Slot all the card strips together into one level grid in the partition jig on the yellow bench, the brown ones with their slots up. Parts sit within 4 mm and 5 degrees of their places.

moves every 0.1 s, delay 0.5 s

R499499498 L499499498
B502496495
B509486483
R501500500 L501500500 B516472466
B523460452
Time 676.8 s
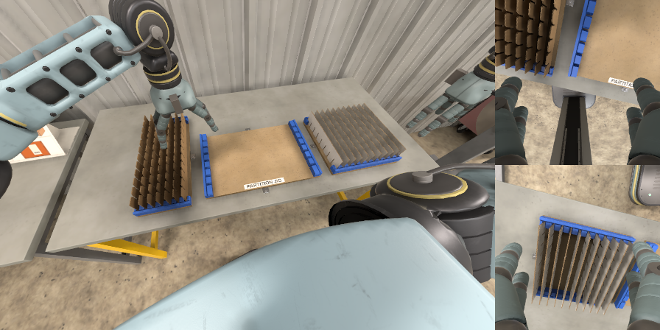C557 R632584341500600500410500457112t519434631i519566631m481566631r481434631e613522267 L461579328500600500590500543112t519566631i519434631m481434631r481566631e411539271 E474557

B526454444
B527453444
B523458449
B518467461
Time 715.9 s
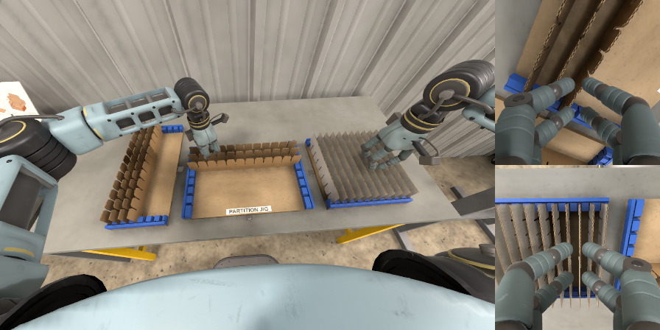C557 R588597316499600500400499493009t519488631i519513631m481513631r481487631e625541249 L463618341500600500560500420006t519512631i519489630m481489630r481511630e405557292 E496557

L451500498500477500500
L451500498500477501500
L451499498500476501500
L451499498500477501500
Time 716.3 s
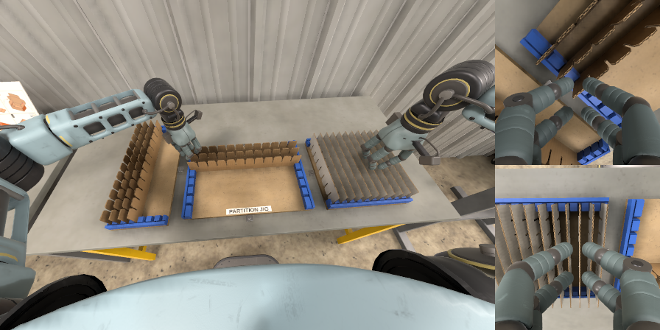C557 R588597316499600500400499493009t519488631i519513631m481513631r481487631e625541249 L446618341500600500580500440009t519513631i519488631m481487631r481512631e394556285 E496557

L452500498500477500500
L455505498500479500500
L459509499500480500500
L468511499500485500500
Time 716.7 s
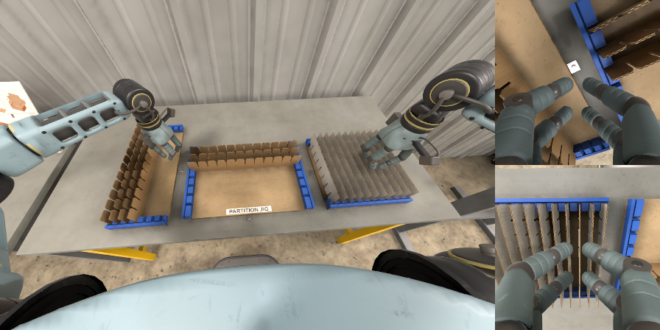C557 R588597316499600500400499493009t519488631i519513631m481513631r481487631e625541249 L429618341500600500593500464009t519513631i519488631m481487631r481513631e387556277 E496557

L478510499500489500500
hold
L495502499
L499500499
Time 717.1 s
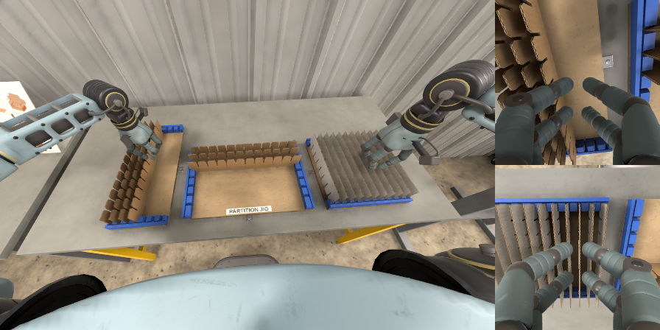C557 R588597316500600500400500493009t519488631i519513631m481513631r481487631e625541249 L413619341500600500600500491009t519513631i519488631m481487631r481513631e382556271 E496557

hold
hold
hold
hold
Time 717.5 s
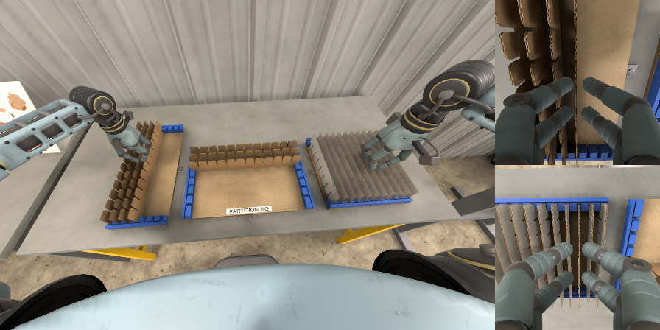C557 R588597316500600500400500493009t519488631i519513631m481513631r481487631e625541249 L404622341501600500600499507009t519513631i519488631m481487631r481513631e381556268 E496557

L502500499
hold
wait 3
L500507499
L500515499
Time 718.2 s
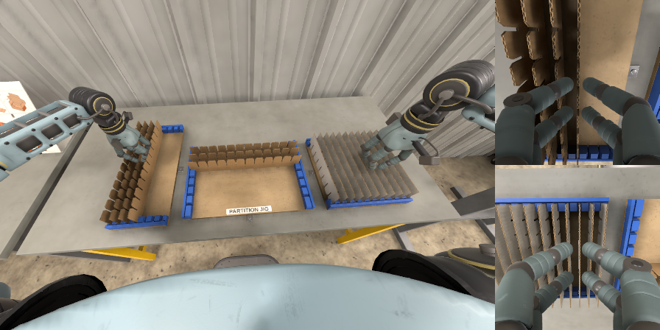C557 R588597316500600500400500493009t519488631i519513631m481513631r481487631e625541249 L403623341500600500600500507009t519513631i519488631m481487631r481513631e381556268 E496557

L500519499
L500517499t500496500i500504500m500505500r500496500
L500511499
L499506498i500504500m500505500
Lt500496500i500505500m500505500r500496500
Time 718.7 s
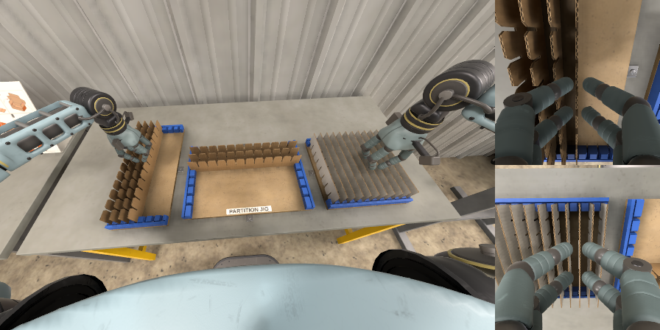C557 R588597316500600500400500493009t519488631i519513631m481513631r481487631e625541249 L404623341500600500600500507009t519513631i519488631m481487631r481513631e381557269 E496557

Lt500496500m500505500r500496500
L500500499t500499500i500503499m500503499r500497499
Lt500495497i500510495m500510494r500490495e501498502
Lt500490494i500517490m500517490r500484491
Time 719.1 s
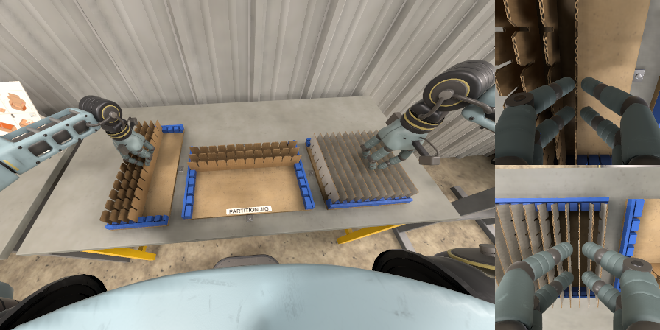C557 R588597316500600500400500493009t519488631i519513631m481513631r481487631e625541249 L404629341500600500600500507004t519510631i519490631m481490631r481510631e382559269 E496557

L500499499t500489494i500518490m500518489r500482490
L500492499m500517491
L500483499r500483491
L502470499500501500500
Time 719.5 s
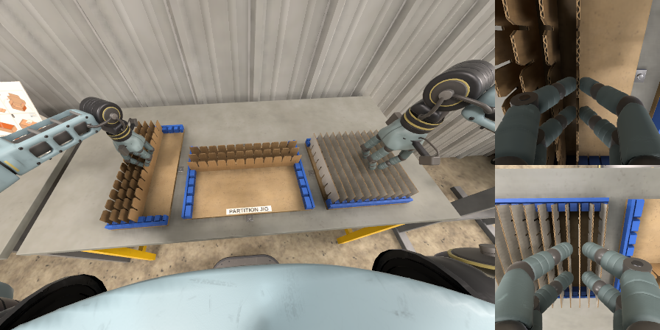C557 R588597316500600500400500493009t519488631i519513631m481513631r481487631e625541249 L404630341500600500600500507000t519509631i519492631m481493632r481509631e381559269 E496557

L506460499500503500500
L516456498500507500500
L526458497500512500500
L537468496500518500500
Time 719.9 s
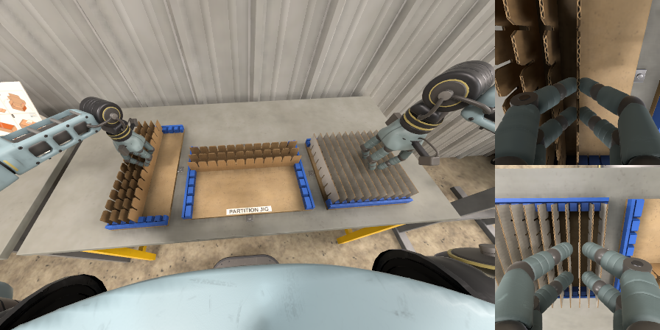C557 R588597316500600500400500493009t519488631i519513631m481513631r481487631e625541249 L404629341500600500600500507000t519507630i519494630m481494630r481508630e382558269 E496557

L544480495499521500500
L549491495499523500500
L550497495499524500500e513497519
L551499494500525500500
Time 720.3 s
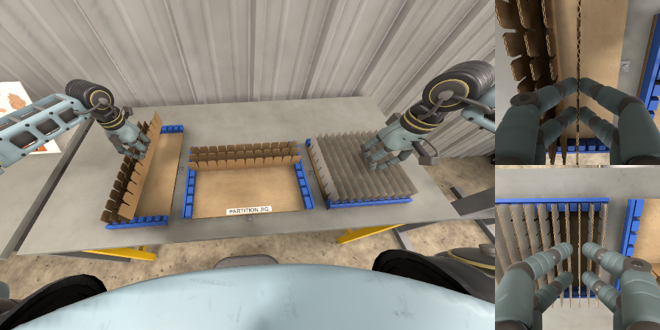C557 R588597316500600500400500493009t519488631i519513631m481513631r481487631e625541249 L407616341500600500600500502000t519507630i519494630m481494630r481507630e381555268 E496557

L550499494500525500500
L551500494500524499500
L550500495500524499500
L550500495500524499500
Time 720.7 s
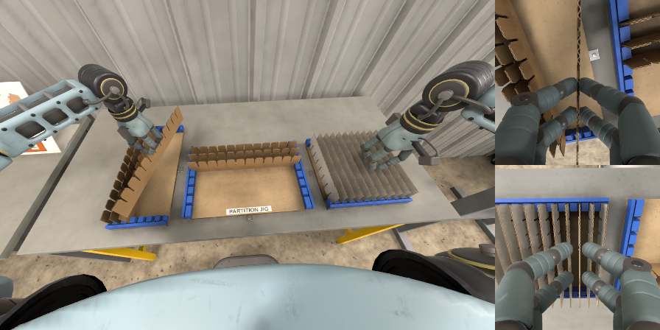C557 R588597316500600500400500493009t519488631i519513631m481513631r481487631e625541249 L422609339500600500597500477000t519507630i519494630m481494630r481507630e383553272 E496557

L550500495500524500500
L550499494500524500500
L550499494500524499500
L550499494500524499500
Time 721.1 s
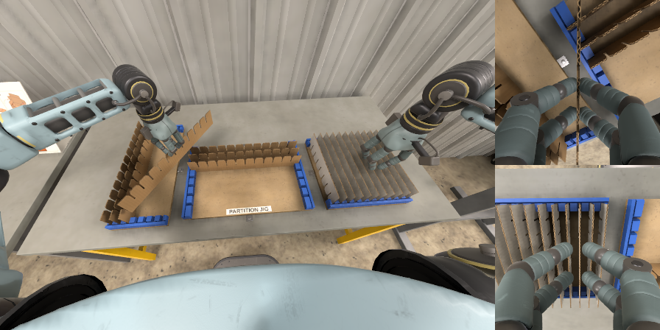C557 R588597316500600500400500493009t519488631i519513631m481513631r481487631e625541249 L440609338499600500586500449000t519507630i519494630m481494630r481507630e388553279 E496557

L550500495500524499500
L550500495500524499500
L550500495500524499500
L549500494500524499500
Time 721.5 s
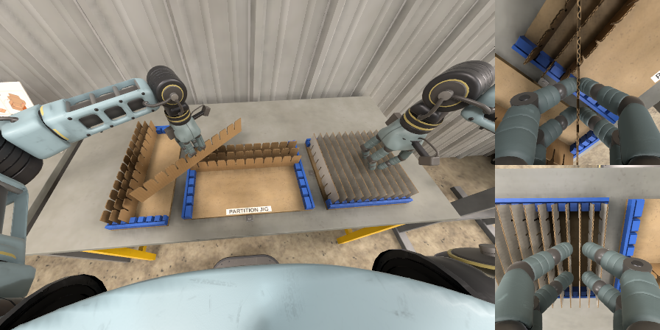C557 R588597316500600500400500493009t519488631i519513631m481513631r481487631e625541249 L457609336499600500568500427000t519507630i519494630m481494630r481507630e397553287 E496557

L548501494501523499500
L544508495501521499500
L538516496501519500500
L528524496500514500500
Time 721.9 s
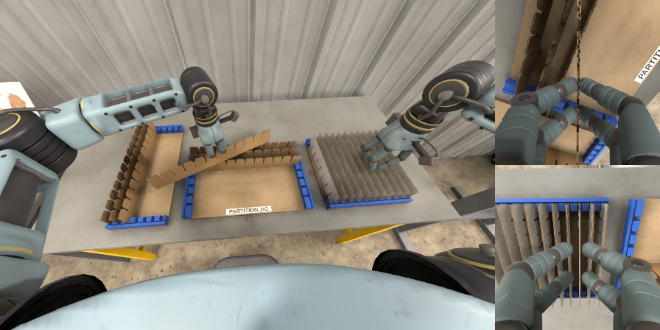C557 R588597316500600500400500493009t519488631i519513631m481513631r481487631e625541249 L475609334500600499544500410000t519507630i519494630m481494630r481507630e408554294 E496557

L517527497500509499500
L508524498
L502518498
L500509499
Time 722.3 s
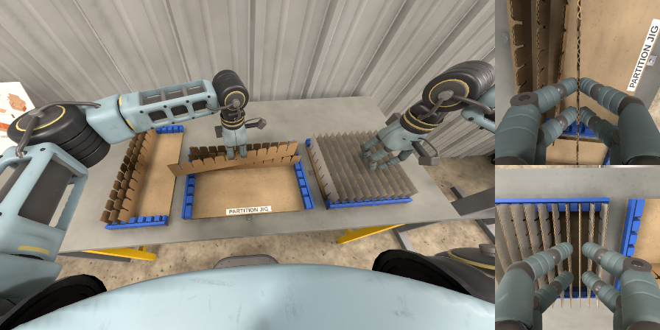C557 R588597316500600500400500493009t519488631i519513631m481513631r481487631e625541249 L492611333500600500518500402000t519507630i519494630m481494630r481507630e421554299 E496557

L499504499
hold
hold
hold
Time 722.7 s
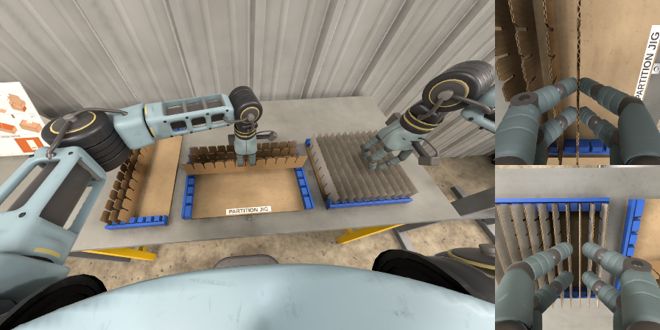C557 R588597316500600500400500493009t519488631i519513631m481513631r481487631e625541249 L498620332500600499507499400000t519507630i519494630m481494630r481507630e428558301 E496557

hold
hold
L498499499
hold
L498499499
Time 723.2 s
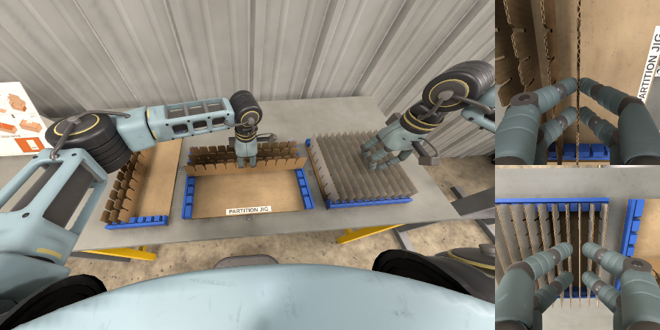C557 R588597316500600500400500493009t519488631i519513631m481513631r481487631e625541249 L498621332500600500507500400000t519507630i519494630m481494630r481507630e429559300 E496557

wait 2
L499503499
L499507499
L499510499
L499511499
L499513499
L499514499
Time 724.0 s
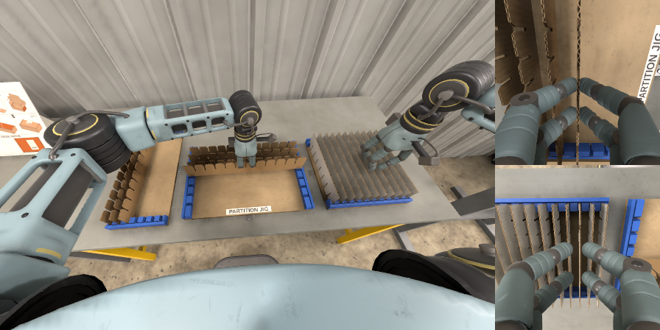C557 R588597316500600500400500493009t519488631i519513631m481513631r481487631e625541249 L498621332500600500507500400000t519507630i519494630m481494630r481507630e428559300 E496557

L499514499
L499512499
hold
hold
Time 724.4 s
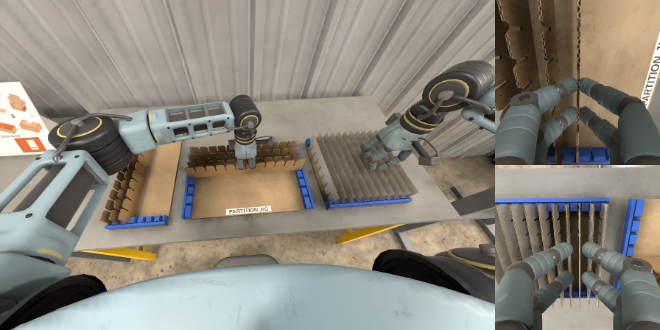C557 R588597316500600500400500493009t519488631i519513631m481513631r481487631e625541249 L498625332500600500507500400000t519507630i519494630m481494630r481507630e429561300 E496557

hold
hold
Lt500495498i500509496m500509496r500491496
L499498499t500499500i500499500m500501500r500501500
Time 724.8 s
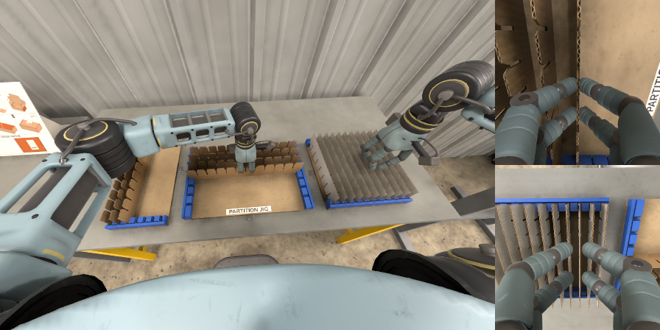C557 R588597316500600500400500493009t519488631i519513631m481513631r481487631e625541249 L498630332500600500507500400000t519507630i519494630m481494630r481507630e429563300 E496557

Lt500502500i500498500m500498500r500502500
Lt500504500i500496500m500496500r500504500
Lt500506500i500493500m500493500r500506500
Lt500506500i500493500m500492500
Lm500495500
hold
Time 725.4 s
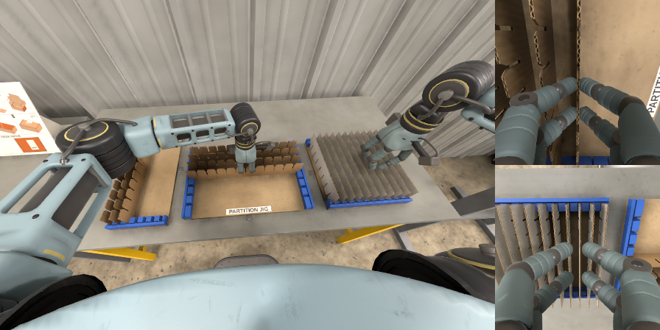C557 R588597316500600500400500493009t519488631i519513631m481513631r481487631e625541249 L498630332500600500507500400000t519508630i519492631m481493631r481509631e429563300 E496557

L499495499
L499489499t500500501
L496479499500499500500
L491474499500496500500
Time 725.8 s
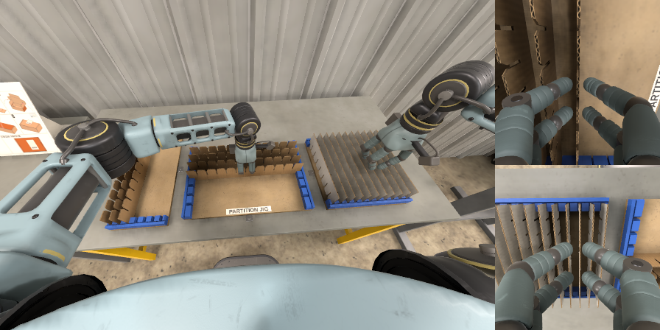C557 R588597316500600500400500493009t519488631i519513631m481513631r481487631e625541249 L498630332500600500507500400012t519515630i519486631m481486631r481514631e429563300 E496557

L480474500500491500500
L468479501500486500500
L457487502500482500500
L451494503500479501500t500497499i500503500m500502500r500497500
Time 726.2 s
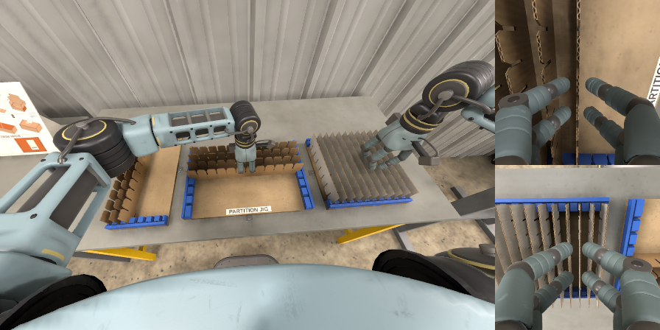C557 R588597316500600500400500493009t519488631i519513631m481513631r481487631e625541249 L498628332500600500507500400015t519516631i519484631m481485631r481515631e429562300 E496557

L448498503500477501500t500496499i500505499m500505499r500496499
L447500503500477501500t500497500i500503500m500502500r500498500
L446500502500477500500t500496499i500505498m500506498r500495498
L446500502500477500500t500501500i500499500m500499500r500501500
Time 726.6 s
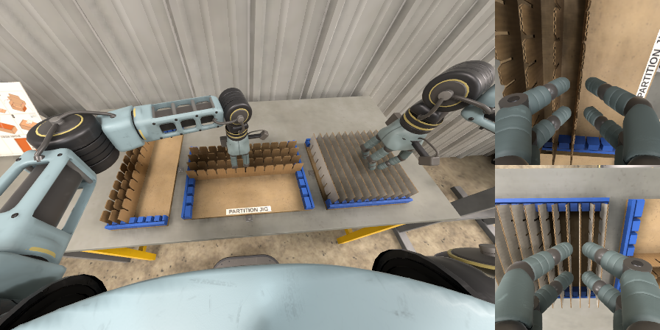C557 R588597316499600500400499493009t519488631i519513631m481513631r481487631e625541249 L490619333501600500519500402015t519516631i519484631m481485631r481515631e423559299 E496557

L446500502499476500500t500501501i500499501m500499501r500501501
L446500503499476500500
L447500503500476500500r500501501
L447499503500477501500
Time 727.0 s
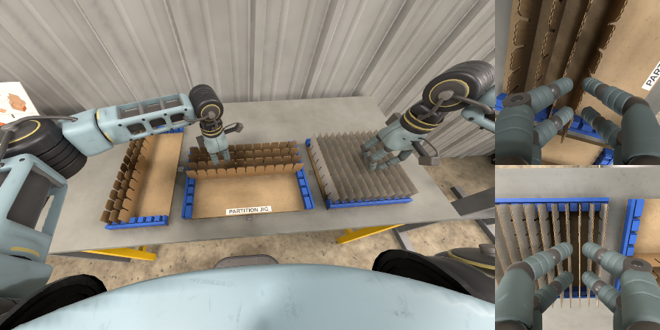C557 R588597316499600500400499493009t519488631i519513631m481513631r481487631e625541249 L473619334500600500544500410008t519512631i519488630m481488630r481512630e410558295 E496557

L447499502500477501500
L447499502500477501500t500500499
L447500502500477500500e481494479
L447500503500476500500
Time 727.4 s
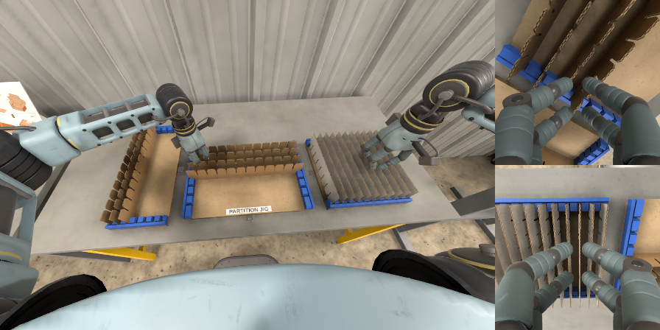C557 R588597316499600500400499493009t519488631i519513631m481513631r481487631e625541249 L454619336501600500568499427010t519513632i519487631m481487631r481513631e397557287 E496557

L447500503500476500500
L447500503500476501500
L447500503500477501500
L448500503500477501500
